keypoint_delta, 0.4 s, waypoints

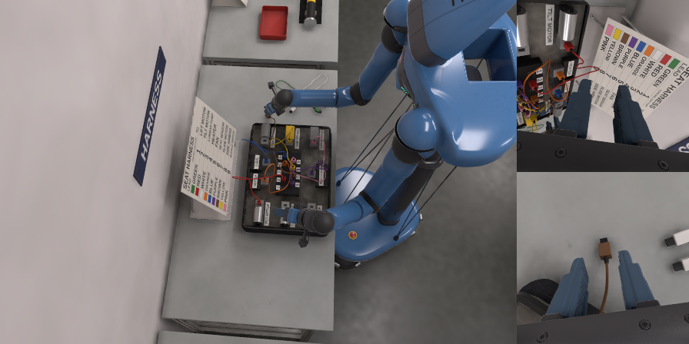R -25 1892 1146, -27 91 30, 81 5 58, 36. L 11 1634 555, -61 68 39, -76 -65 -6, 28. Base. Camera 1986, -4 91 40, 100 4 0

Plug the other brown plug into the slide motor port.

R482564514517508495508503492 L500500500504503499497497499 B500500500
